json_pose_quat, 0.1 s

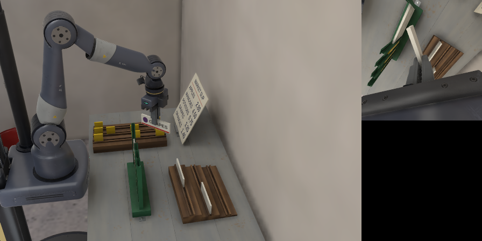R 442 53 293, 1 -1 -100, 66 75 0, 5. Base. Camera 295 -1202 1135, 16 82 -55, 98 -18 2
{"arm": {"position": [0.442, 0.053, 0.293], "rotation": [0.004, 0.354, 0.935, -0.002], "gripper": 0.005}, "base": [0.000, 0.000, 0.000]}

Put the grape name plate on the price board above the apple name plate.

{"arm": {"position": [0.400, 0.059, 0.294], "rotation": [0.000, 0.544, 0.839, 0.001], "gripper": 0.000}}
